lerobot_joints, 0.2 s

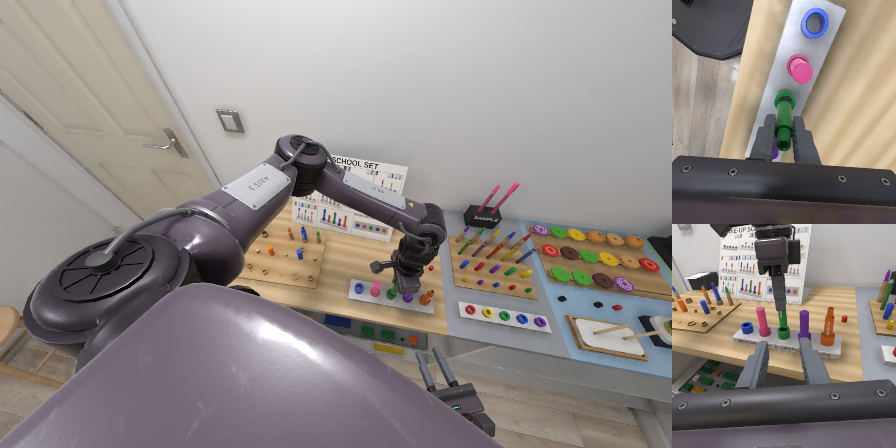R joints 23 63 -113 113 55 9 -144, 302 -104 143, 71 67 -22, 69 -73 0, 33. L joints 78 16 -107 86 -69 -10 108, 439 32 114, -1 -1 -100, 79 61 -1, 18. Torso joints 886. Base. Head 34 53. Camera 117 39 769, 50 34 -80, 55 -83 0
{"right_j1.pos": 23.4, "right_j2.pos": 62.5, "right_j3.pos": -113.3, "right_j4.pos": 113.0, "right_j5.pos": 55.1, "right_j6.pos": 9.5, "right_j7.pos": -144.2, "right_grip.pos": 30, "left_j1.pos": 78.2, "left_j2.pos": 16.0, "left_j3.pos": -106.8, "left_j4.pos": 86.4, "left_j5.pos": -68.9, "left_j6.pos": -9.8, "left_j7.pos": 107.7, "left_grip.pos": 16, "t1.pos": 886.0, "forward.pos": 0.0, "left.pos": 0.0, "turn_left.pos": 0.0, "pan.pos": 33.6, "tilt.pos": 52.8}

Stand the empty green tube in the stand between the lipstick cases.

{"right_j1.pos": 23.4, "right_j2.pos": 62.5, "right_j3.pos": -113.3, "right_j4.pos": 113.0, "right_j5.pos": 55.1, "right_j6.pos": 9.4, "right_j7.pos": -144.2, "right_grip.pos": 30, "left_j1.pos": 78.1, "left_j2.pos": 16.4, "left_j3.pos": -106.9, "left_j4.pos": 86.5, "left_j5.pos": -68.8, "left_j6.pos": -9.9, "left_j7.pos": 107.5, "left_grip.pos": 0, "t1.pos": 886.0, "forward.pos": 0.0, "left.pos": 0.0, "turn_left.pos": 0.0, "pan.pos": 33.6, "tilt.pos": 52.8}
